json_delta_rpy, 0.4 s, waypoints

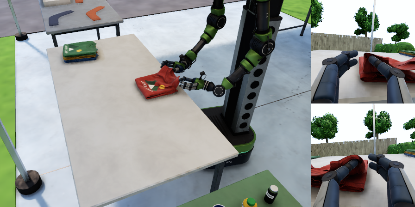R 463 -14 66, 92 29 27, 29 -96 4, 24, tips 0 -21 146, 12 20 147, -12 20 147. L 411 181 68, 96 8 27, 9 -100 -3, 25, tips 0 22 145, 12 -20 146, -12 -20 146. Base. Camera 811 1383 912, -16 -77 -62, -98 21 0

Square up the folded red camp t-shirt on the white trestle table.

{"right": {"position": {"x": -90.2, "y": -20.6, "z": 1.4}, "rotation": {"roll": -2.8, "pitch": 13.5, "yaw": -0.5}, "thumb": {"thumb_x": 0.0, "thumb_y": -0.6, "thumb_z": -0.3}, "index": {"index_x": 0.0, "index_y": 0.6, "index_z": 0.1}, "middle": {"middle_x": 0.0, "middle_y": 0.7, "middle_z": 0.3}}, "left": {"position": {"x": -77.9, "y": -12.5, "z": 1.8}, "rotation": {"roll": -2.5, "pitch": 13.6, "yaw": -0.3}, "thumb": {"thumb_x": 0.0, "thumb_y": 0.0, "thumb_z": 0.1}, "index": {"index_x": 0.0, "index_y": 0.4, "index_z": -0.1}, "middle": {"middle_x": 0.0, "middle_y": -0.4, "middle_z": 0.1}}}
